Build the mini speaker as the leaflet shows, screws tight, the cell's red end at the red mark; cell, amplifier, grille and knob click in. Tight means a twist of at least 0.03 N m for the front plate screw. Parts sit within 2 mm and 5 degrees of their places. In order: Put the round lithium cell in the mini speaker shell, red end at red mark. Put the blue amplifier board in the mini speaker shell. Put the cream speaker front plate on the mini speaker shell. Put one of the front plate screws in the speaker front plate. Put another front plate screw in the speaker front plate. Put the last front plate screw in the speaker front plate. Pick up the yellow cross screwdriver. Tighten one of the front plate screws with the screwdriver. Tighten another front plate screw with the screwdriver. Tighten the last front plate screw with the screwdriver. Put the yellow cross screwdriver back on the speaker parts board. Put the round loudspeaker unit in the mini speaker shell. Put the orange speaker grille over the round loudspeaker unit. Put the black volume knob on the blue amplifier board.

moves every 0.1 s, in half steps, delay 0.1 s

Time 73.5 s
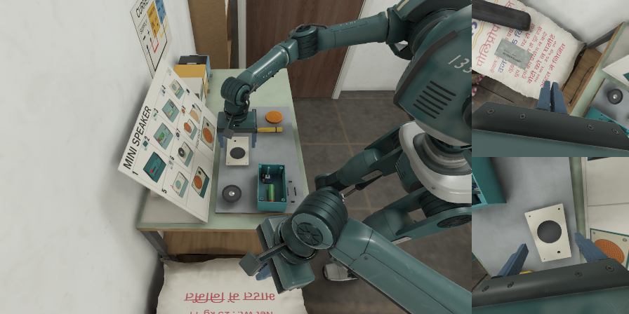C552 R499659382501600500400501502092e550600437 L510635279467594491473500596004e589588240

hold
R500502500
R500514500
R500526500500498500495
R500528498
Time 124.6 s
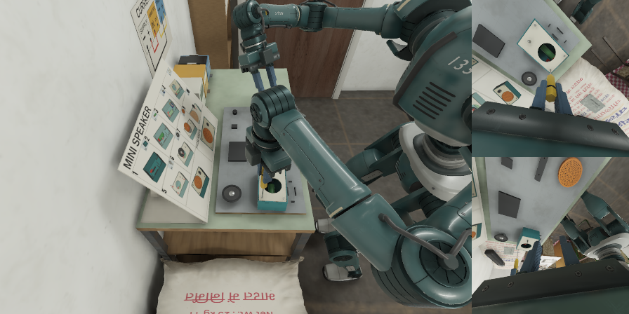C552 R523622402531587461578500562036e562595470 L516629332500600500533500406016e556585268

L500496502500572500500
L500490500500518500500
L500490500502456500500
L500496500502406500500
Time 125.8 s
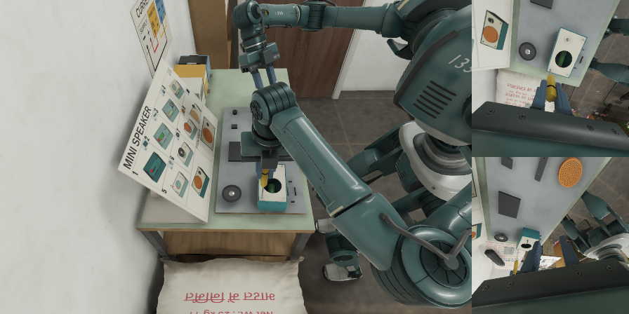C552 R523622402531587461578500562036e563595470 L516627332500600500599500512016e556584269

L500500498500378500500e498496502
L500500500500380500500
L500500500502380500500
L500500500502380500500
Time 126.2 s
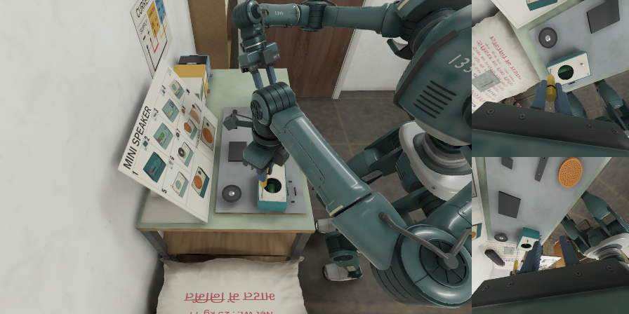C552 R523622402531587461578500562036e563595470 L516627332500600500554500584016e556584269

L500500500500380498500
L500500500500380498500
L500500500500380500500
L502500500500380500500
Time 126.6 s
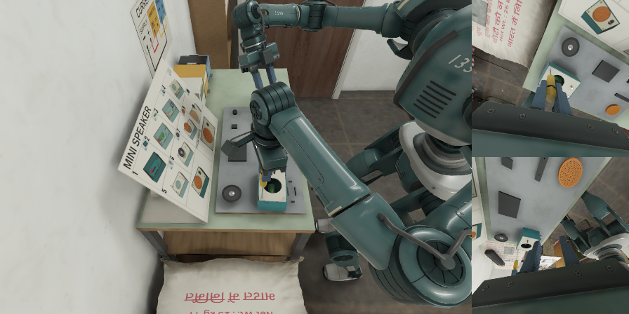C552 R523622402531587461578500562036e563595470 L516627332500600500469500595016e556585269

L502500500500380500500e500496500
L500500500500380500500
L500500500500380500500
L500500500502388500500
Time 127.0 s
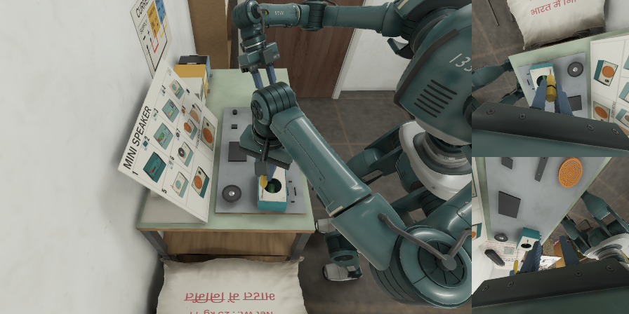C552 R523622402531587461578500562036e563594470 L516627332500600500403500525016e556585269

L500498500502430500500
L500500500500474500500
hold
hold
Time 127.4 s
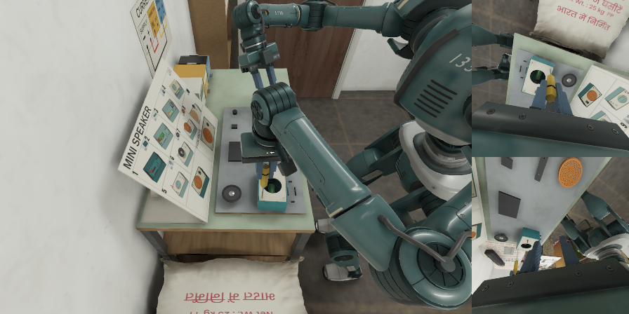C552 R523622402531587461578500562036e563594470 L516627332500600500400500494016e556586269

L500506500
L500510500500508498500
L500510500500548500500
L500504500500594500500
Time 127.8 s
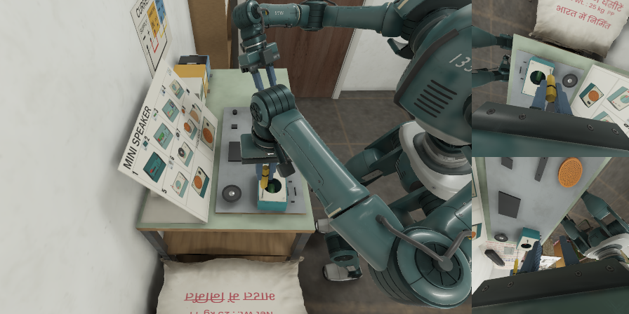C552 R523622402531587461578500562036e563594470 L516629332500600500400500500016e556586269

L500502500500616500500
L500502500500620500500
L500502500500618500500
L500502500500620500500
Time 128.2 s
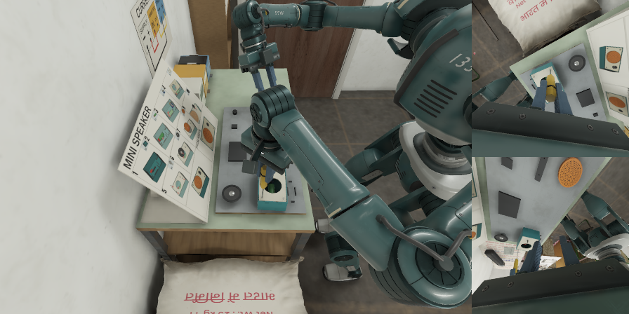C552 R523622402531587461578500562036e563594470 L516629332500600500433500574016e556586269

L500502500500620500500
L500502500500620500500
L500502500500620500500
L500502500500620500500
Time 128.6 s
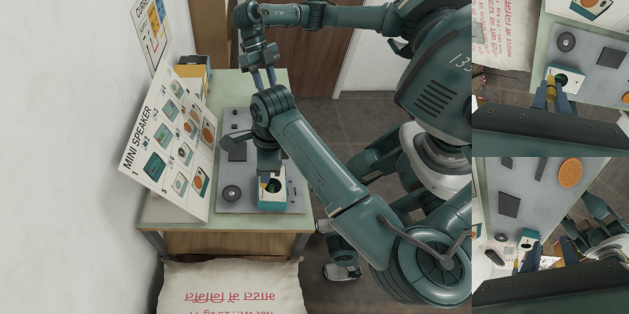C552 R523622402531587461578500562036e563594470 L516629332500600500526500597016e556586269

L500502500500620500500
L500502500500620500500
L500502500500620500500
L500502502502620500500
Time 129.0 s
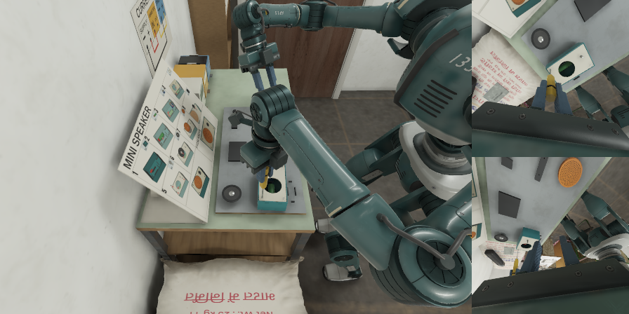C552 R523622402531587461578500562036e563594470 L516629332500600500586500551016e556585269

L500502502502620500500e501492496
L500502502500622500500
L500502502500622500500
L500502502500620500500
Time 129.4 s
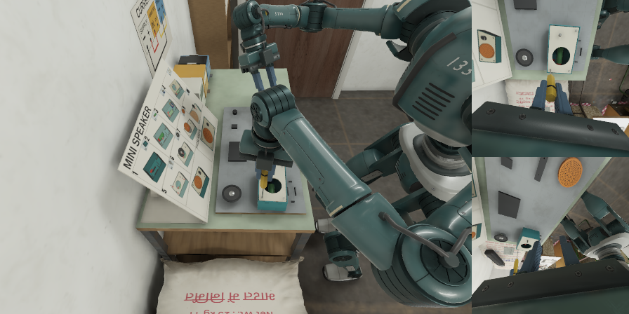C552 R523622402531587461578500562036e562595470 L516629332500600499589500455016e556584269

L500502500502620500500
L500502500502618500500
L500502502500620500500
L500500502500612500500
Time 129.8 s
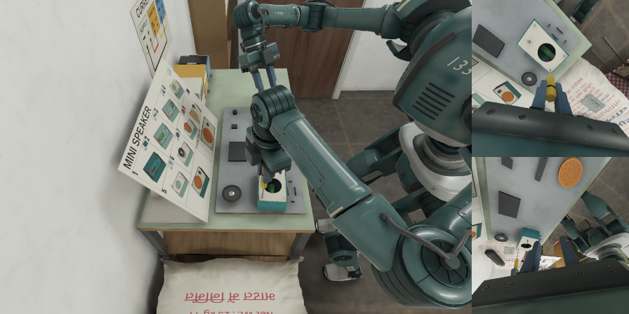C552 R523622402531587461578500562036e562595470 L516629331500600500533500406016e556584268

L500496502500572500500
L500490500502520500500
L500490500500456500500
L500494500500406498500
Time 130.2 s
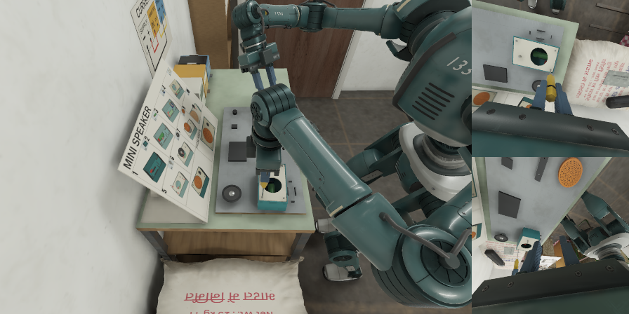C552 R523622402531587461578500562036e562595470 L516628332500600500496500400016e556584268

L500500500500384498500e500494500
L500500500500380500500
L500500500500380500500
L500500500500380500500
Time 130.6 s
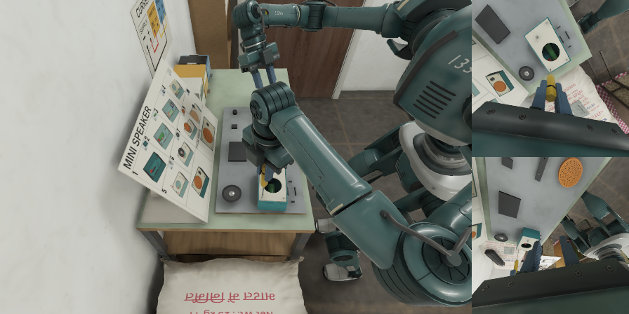C552 R523622402531587461578500562036e563595470 L516627332500600500572500431016e556583269

L498500500500380500500
L500500500500380500500
L500500500500380500500
L500500500500380500500
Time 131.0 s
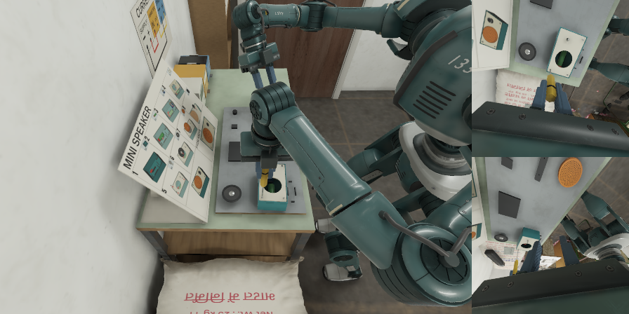C552 R523622402531587461578500562036e563595470 L516627332500600500599500512016e556584269

L500500500500380500500
L500500500500380500500
L500500500500380500500
L500500500500378500500
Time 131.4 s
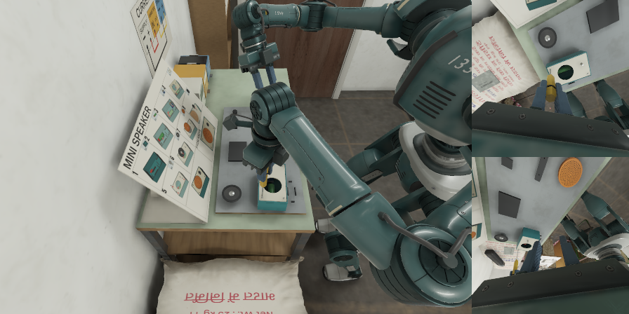C552 R523622402531587461578500562036e563595470 L516627332500600500554500584016e556584269

L500500500500380500500e500494500
L500500500500382500500
L500498498500380500500
L500500498500380500500
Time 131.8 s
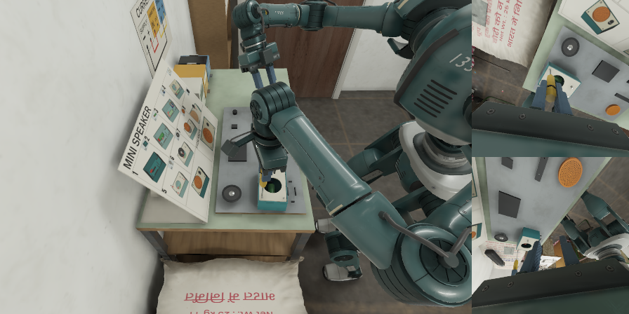C552 R523622402531587461578500562036e563594470 L516627332500600500469500595016e556584269

L500500500500380500500
L502500502500380500500
L502500500500380500500
L500500500502388500500
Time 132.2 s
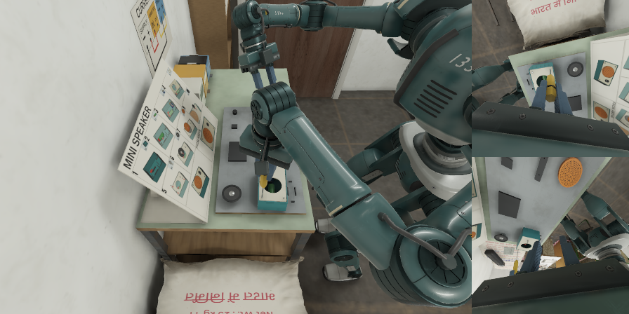C552 R523622402531587461578500562036e563594470 L516627332500600500403500526016e556585269

L500500500502428498500
hold
L500500500500496500500
hold
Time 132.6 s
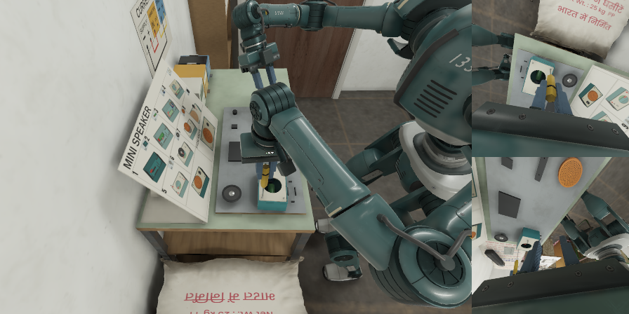C552 R523622402531587461578500562036e563594470 L516627332500600500400500494016e556585269

L500500500
hold
L500506500
L500510500500508500500
L500510500500548500500
L500504500500594500500
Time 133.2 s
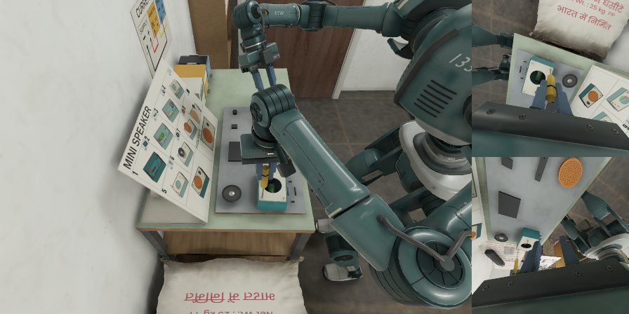C552 R523622402531587461578500562036e563594470 L516629332500600500400500496016e556586269

L500502500500616502500
L500502500500620502500
L498502500498618500500e500488498
L498502500498620500500
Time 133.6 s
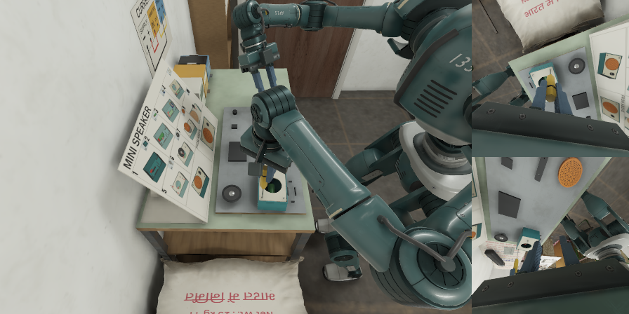C552 R523622402531587461578500562036e563594470 L516629332500600500425500566016e556586269

L498502500500620500500
L500502500500620502500
L500502500500622502500
L498502500500622502500
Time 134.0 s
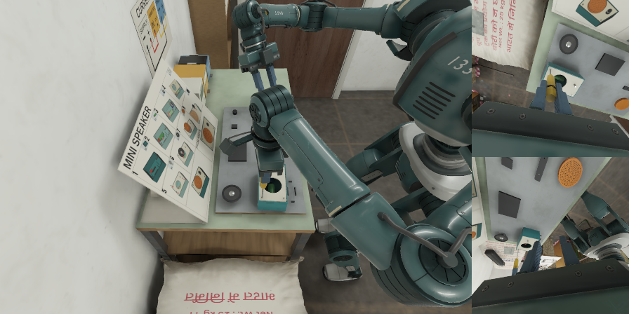C552 R523622402531587461578500562036e562595470 L516629332500600500503500600016e556584269

L498502500500620500500
L498502500500618500500
L498502500500620502500
L500502500500620502500
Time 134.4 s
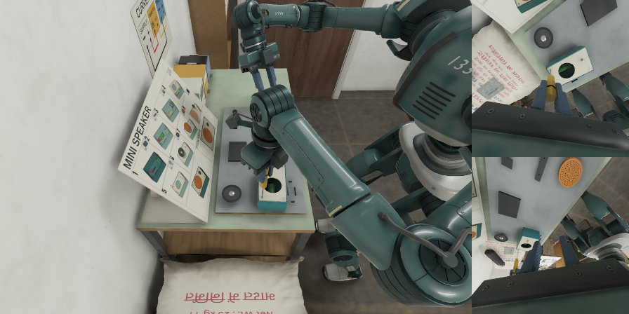C552 R523622402531587461578500562036e562595470 L516629332501600500580500560016e556584269

L498502500500620502500
L498502500500620500500
L498502502500620500500e500494500
L500502502500620500500
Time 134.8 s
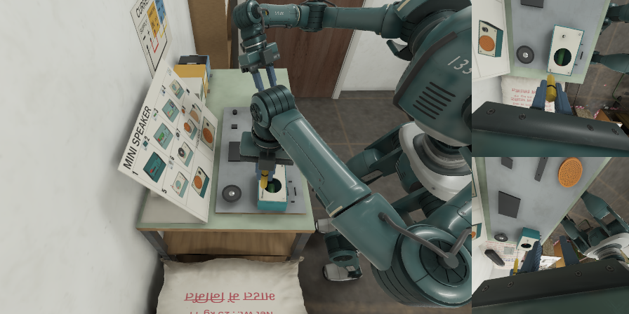C552 R523622402531587461578500562036e562595470 L516629332500600500597500476016e556584269

L500502500500620500500
L500502500500620500500
L500502500500618500500
L500500500500612500500
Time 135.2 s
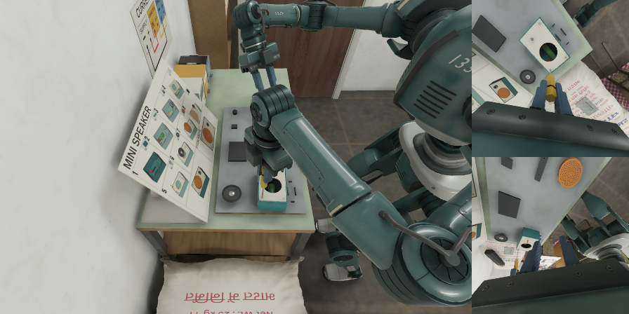C552 R523622402531587461578500562036e563595470 L516629332500600500533500406016e556583269

L500496500500572500500
L500490500500518500500
L500490500500454500500
L500494500502406500500
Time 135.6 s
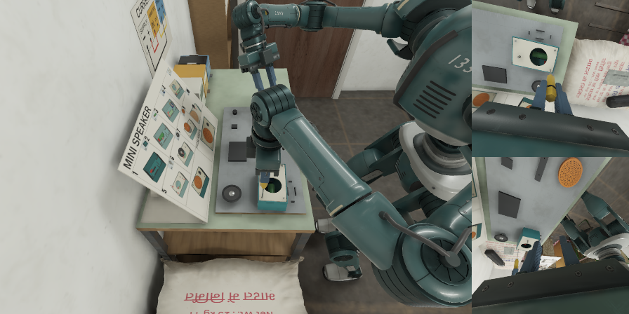C552 R523622402531587461578500562036e563595470 L516628332500600500497500400016e556583269

L500500500502386500500
L500500500500382500500e498496502
L500500500500382500500
L498500500500380500500
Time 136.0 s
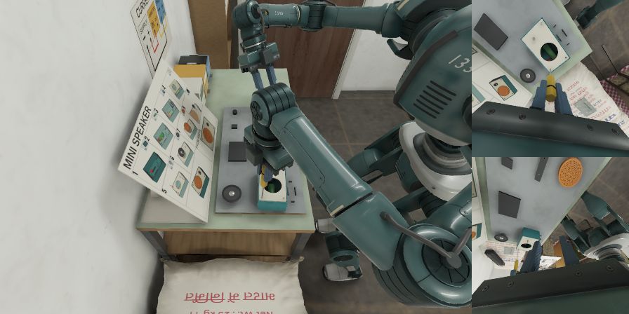C552 R523622402531587461578500562036e563595470 L516628332500600500564500423016e556583269

L500500500502380500500
L500500500502380500500
L500500500500380500500
L500500500500380500500
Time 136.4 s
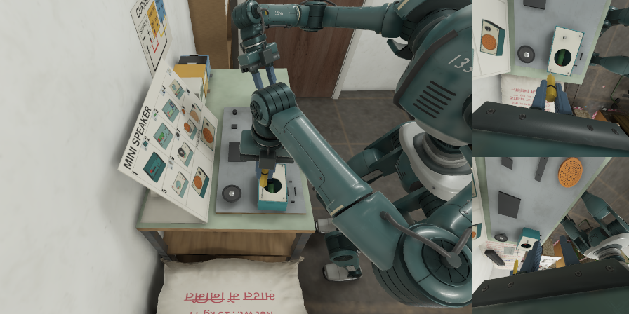C552 R523622402531587461578500562036e563595470 L516627332500600500600500500016e556583268

L500500500500380500500e498496502
L500500498500378500500
L500498498500380500500
L502500500502380500500
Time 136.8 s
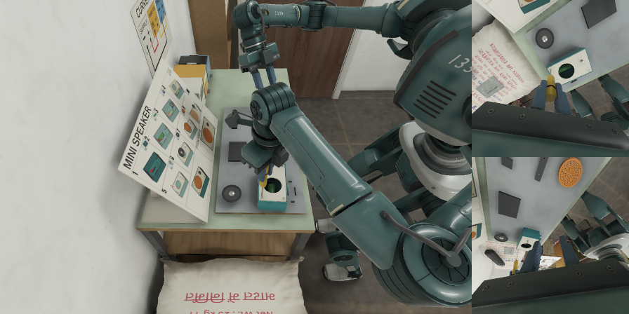C552 R523622402531587461578500562036e563595470 L516628332500600500563500578016e556583269

L502500500502380500500
L500500500500380500500
L500500500500380498500
L500500500500378498500e498496502
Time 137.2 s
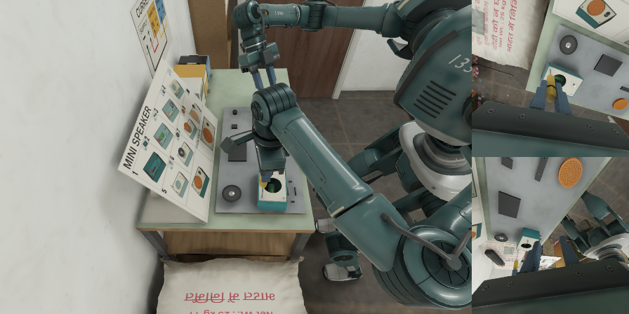C552 R523622402531587461578500562036e563595470 L516627331500600500469500595016e556584269

L500500500500380500500
L500498502500382500500
L500500502500380500500
L500500500500388500500
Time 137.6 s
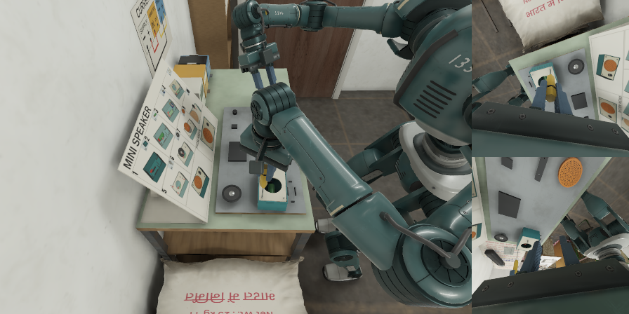C552 R523622402531587461578500562036e563595470 L516627332500600500411500546016e556584269

L500500500500430500500
L500500500500474500500
L500500500
hold
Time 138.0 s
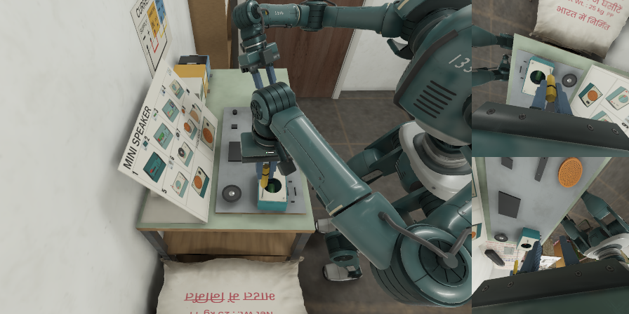C552 R523622402531587461578500562036e563595470 L516628332500600500400500494016e556584269

hold
L500506500
L500512500502508500500
L500510500500548500500
L500504500500592500500
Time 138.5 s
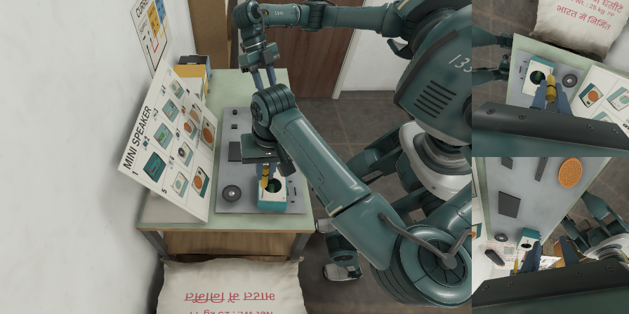C552 R523622402531587461578500562036e563595470 L516629332500600500400500496016e556585269

L500502500500616500500
L500502500500620500500
L500502500500620500500
L500502500500620502500
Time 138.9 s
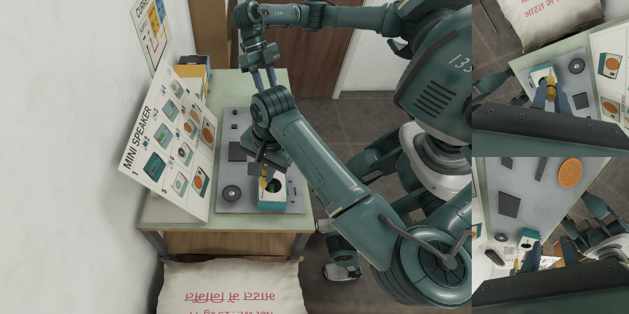C552 R523622402531587461578500562036e563595470 L516629332500600500433500574016e556585269

L500502500500622502500e500492500
L500502500500620500500
L498502500500620500500
L498502500500618500500
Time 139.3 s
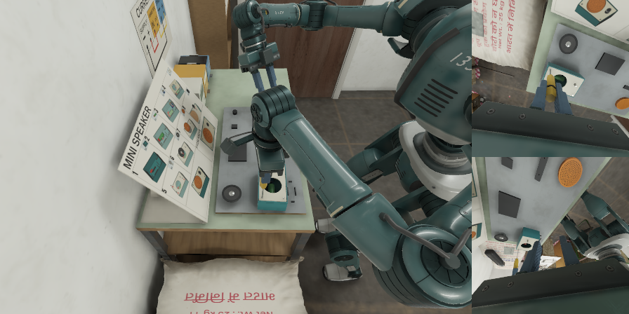C552 R523622402531587461578500562036e563594470 L516629332500600500515500599016e556584268

L500502500500620502500
L500502500500622502500
L498502500500620500500
L498502500500620500500
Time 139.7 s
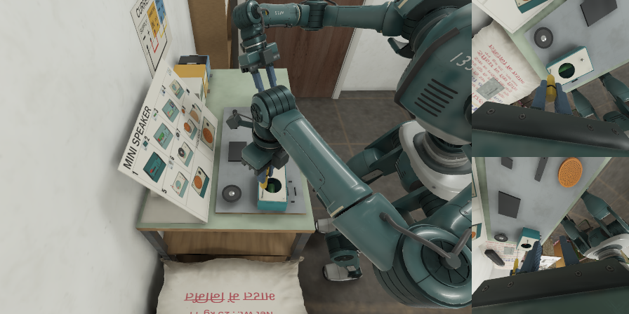C552 R523622402531587461578500562036e563594470 L516629332500600500586500551016e556584269

L500502500500620502500
L500502500500620502500
L498502500500620500500
L498502502500620500500
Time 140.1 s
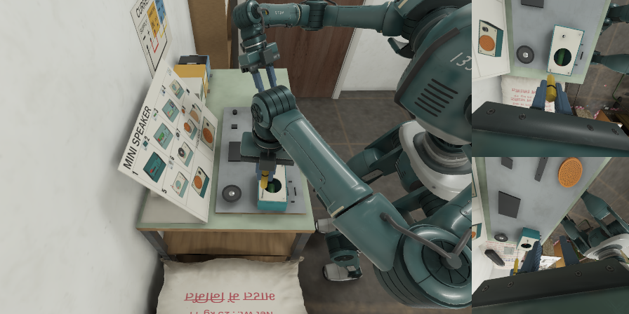C552 R523622402531587461578500562036e563594470 L516629332500600500597500477016e556583268

L500502502500620500500
L500502502500622500500
L500502500500620500500
L500500500500612500500
